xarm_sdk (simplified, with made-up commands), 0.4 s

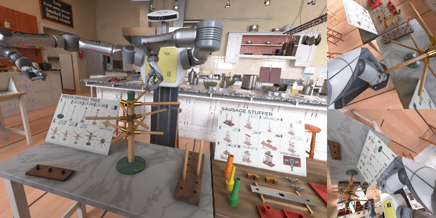R 487 -551 380, 6 99 -14, -50 -9 -86, 0, tips 17 40 134, 20 53 135, 7 47 74, -11 45 66. L 343 -15 345, 16 -48 -86, 7 -87 49, 0, tips 17 -40 134, 17 -63 135, 7 -48 68, -11 -47 60. Base. Camera 1145 251 471, -94 -20 -27, -23 97 6
right.set_servo_cartesian([487.5, -550.8, 379.9, -99.0, 29.4, -8.1])
right.set_gripper_position(0)
right.move_thumb(16.9, 40.1, 133.7)
right.move_index(19.7, 52.9, 134.9)
right.move_middle(7.0, 47.1, 73.8)
right.move_ring(-10.7, 44.6, 65.8)
left.set_servo_cartesian([343.0, -15.0, 344.9, 150.3, -5.8, 8.1])
left.set_gripper_position(0)
left.move_thumb(16.9, -40.4, 134.1)
left.move_index(17.2, -62.8, 134.6)
left.move_middle(7.4, -48.3, 68.1)
left.move_ring(-10.7, -47.0, 60.2)
base.move(0.0, 0.0, 0.0)

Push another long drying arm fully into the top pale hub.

right.set_servo_cartesian([487.4, -550.8, 380.0, -99.1, 29.4, -8.1])
right.move_thumb(17.9, 43.2, 132.8)
right.move_index(19.3, 55.9, 134.8)
right.move_middle(7.0, 47.1, 74.2)
right.move_ring(-10.7, 44.6, 65.7)
left.set_servo_cartesian([358.3, -15.4, 341.9, 150.3, -5.9, 8.1])
left.move_thumb(14.9, -55.4, 128.1)
left.move_index(19.9, -48.2, 129.4)
left.move_middle(7.3, -47.5, 68.4)
left.move_ring(-10.6, -46.4, 60.3)
